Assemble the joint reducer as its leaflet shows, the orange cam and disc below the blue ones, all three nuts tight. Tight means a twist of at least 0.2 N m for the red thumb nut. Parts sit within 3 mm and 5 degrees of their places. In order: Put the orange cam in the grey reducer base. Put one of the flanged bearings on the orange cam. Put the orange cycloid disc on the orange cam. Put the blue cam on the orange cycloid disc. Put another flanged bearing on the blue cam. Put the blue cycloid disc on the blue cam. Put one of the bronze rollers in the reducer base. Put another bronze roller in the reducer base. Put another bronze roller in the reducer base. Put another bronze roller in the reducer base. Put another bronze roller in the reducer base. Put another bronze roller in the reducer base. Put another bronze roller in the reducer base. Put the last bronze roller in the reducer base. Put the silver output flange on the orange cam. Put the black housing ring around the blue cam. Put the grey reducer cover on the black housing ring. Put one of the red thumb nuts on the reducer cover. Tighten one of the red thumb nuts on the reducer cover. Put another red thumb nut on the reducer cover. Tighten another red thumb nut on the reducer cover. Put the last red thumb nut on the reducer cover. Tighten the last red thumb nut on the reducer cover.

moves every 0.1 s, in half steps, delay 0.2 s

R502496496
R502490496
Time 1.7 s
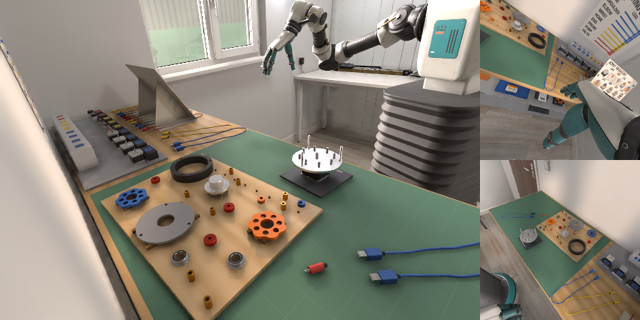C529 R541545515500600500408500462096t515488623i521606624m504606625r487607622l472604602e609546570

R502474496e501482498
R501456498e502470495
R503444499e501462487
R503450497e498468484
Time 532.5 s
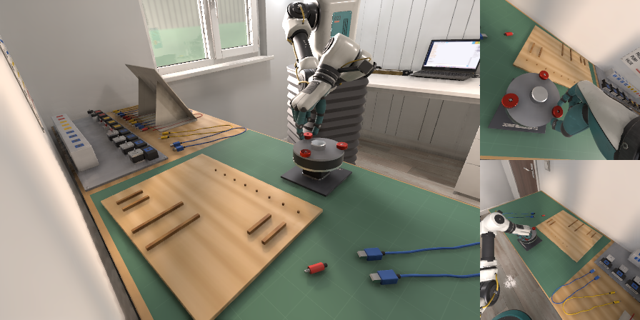C529 R544572413500600500428500431017t515525624i515570626m506543567r490541559l478541553e566559500

R502496502500384500500i500499500m500500505l500500502
R502496502500384498500r500500504l500500502
R502496502500386498500r500500502
R502494502500384498500m500501502r500500502
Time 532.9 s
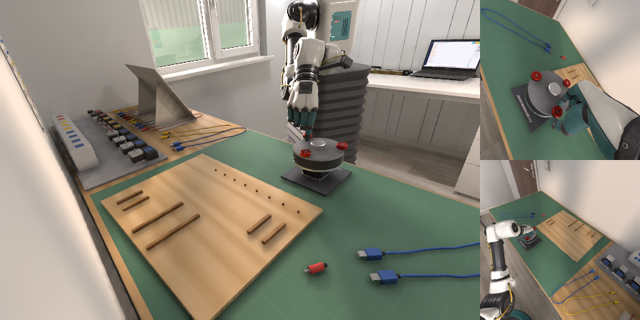C529 R544573413499600500502500400017t515525625i515570626m506543573r490540564l478540557e549563506

R502494502500386498500l500500501
R500494502500388498500l500500501
R500494500501392496500
R500494500501402496500
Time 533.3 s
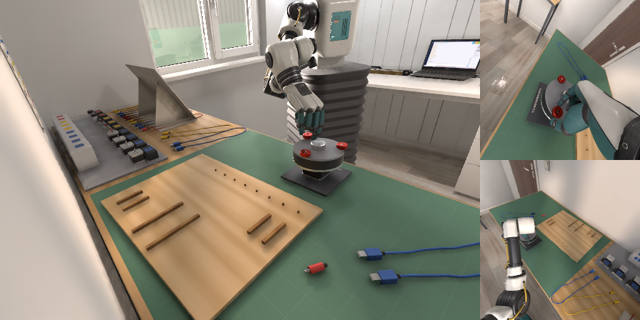C529 R544573413498600500566501425017t515525625i515569626m507544574r490540566l478540558e536554502

R502494502500420498500l501499501
R503494505500434500500
R501494504500440500500
R501494504500452500500
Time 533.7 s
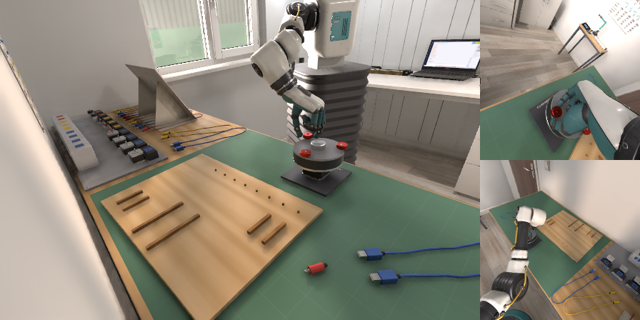C529 R544573412500600500598500480017t515525625i515569626m507544574r490540566l479539559e539540491

R503494505
hold
R501496504500500500500
hold
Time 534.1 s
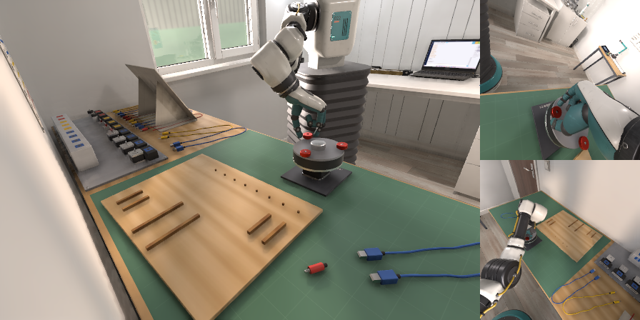C529 R544572412500600500600500496017t515525625i515569626m507544574r490540566l479539559e543531485

hold
R503496505500502502500t500506500i500493500
R503498505500506502500
R501498504500518500500t500506500i500493500
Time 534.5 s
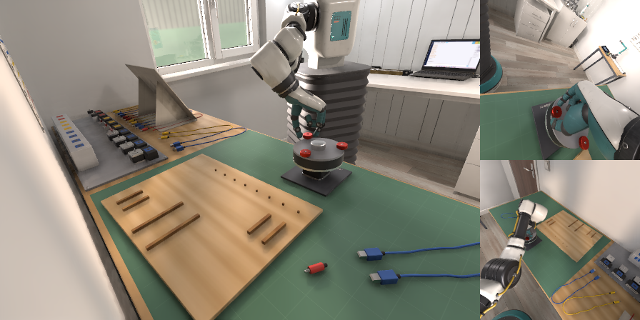C529 R544572412500600500600500496016t515526625i515568626m507544574r490540566l479539559e543531485

R502496502500532500500t501503499i501496499
R501498504500552500500t501508497i501491497m500500499r500501499l500500499
R501498504500568500500t502513496i502487496m500500497r500500497l500500497
R501496504498582500500t502515496i502486496l501500497
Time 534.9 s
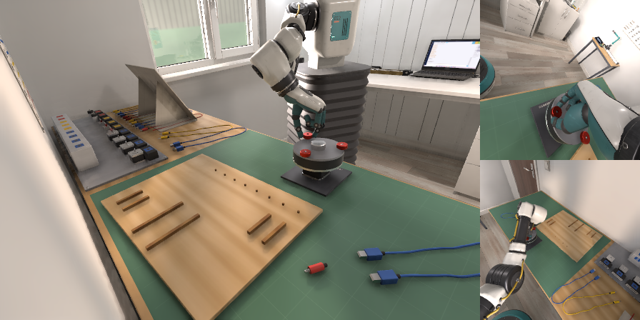C529 R544572412499600500597501475012t514528625i515564626m507544574r490540566l479539559e539540490

R501496504498594500500t503514496m500500497r500500497
R503496505500604500500m500500497r500500497l501501498
R504496503500606498500t503513497m500500497r500500497l500500498
R504496503498608500500m500500497r500500497l500500498
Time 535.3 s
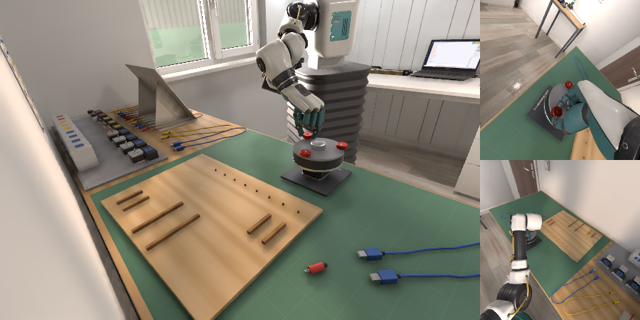C529 R544573413499600500562500422010t514530624i515564626m507544570r490540562l479539556e535554503

R504496503500608500500t504512497m500500497r500500497l500500498
R504496503500610500500
R504496503502608500500m500500497r500501498l500501498
R504496503502606502500
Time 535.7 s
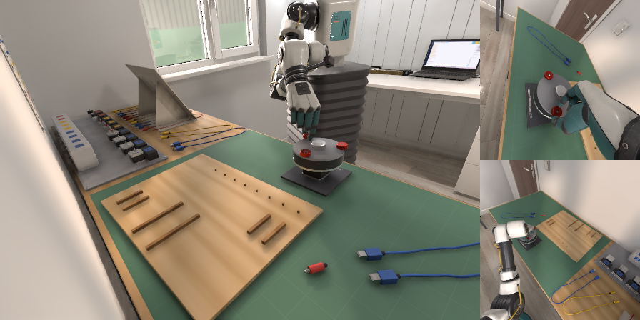C529 R544573413501600499481499402010t514529624i515564626m507544567r491540559l479540553e548563507

R504496501502608502500m500500497r499501498
R504496503502608502500
R504496503502608502500m500501498r499501499l500501499
R504496501502608500500
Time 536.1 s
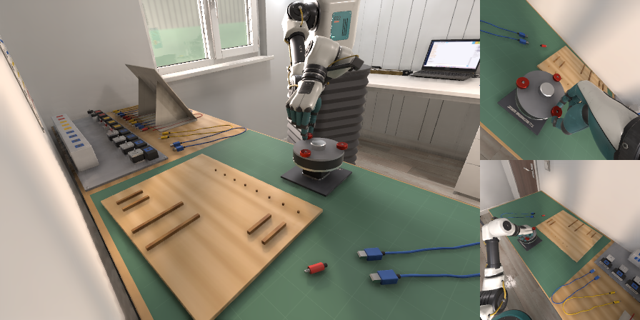C529 R544573413501600499425500434010t515529624i515564626m507544564r490541557l479540552e565561501

R504496501502606500500
R504496501502600500500r500502499
R504494503502584500500
R504494503502568500500
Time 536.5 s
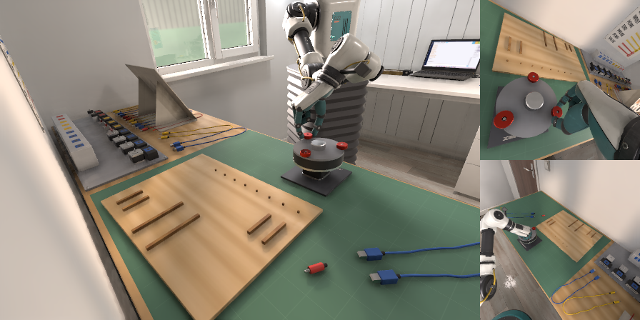C529 R544573413500600499400500509011t514529624i515564626m507545563r490542556l478541551e572547490

R504496503502560500500
R504494503502546500500
hold
R504494503500506498500
